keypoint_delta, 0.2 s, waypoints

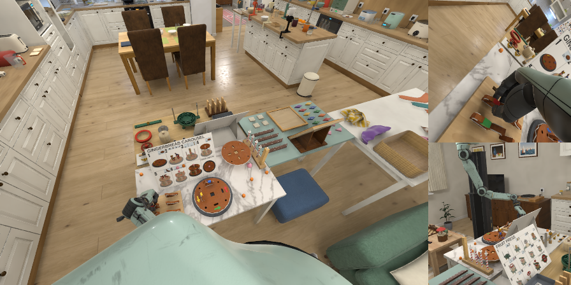R -352 969 328, 20 98 -8, -28 14 95, 10, tips 20 39 148, 31 68 150, 8 69 150, -14 48 79. Base. Head 54 50. Camera 1039, 0 77 64, 100 0 0

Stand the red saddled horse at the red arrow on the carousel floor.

R500500500497501510503499490t500504501i500497500m500495500r500500499 B500500500
